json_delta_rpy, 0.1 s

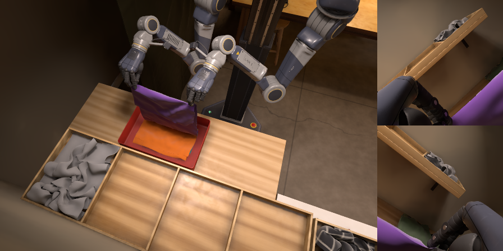R 433 -410 350, 41 -4 -91, 91 -9 41, 0, tips 16 37 124, 24 47 125, 6 46 124, -10 43 56, -22 42 51. L 431 -165 353, 40 -9 -91, -88 22 -41, 0, tips 15 -40 124, 23 -43 123, 6 -49 125, -10 -43 56, -22 -41 51. Base. Camera 890 0 1092, -43 -17 -89, -34 94 -1

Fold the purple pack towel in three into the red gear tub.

{"right": {"position": {"x": 9.4, "y": -0.2, "z": -9.0}, "rotation": {"roll": 0.0, "pitch": 1.0, "yaw": 0.1}}, "left": {"position": {"x": 10.0, "y": 0.0, "z": -8.4}, "rotation": {"roll": 0.0, "pitch": 1.1, "yaw": 0.0}}}
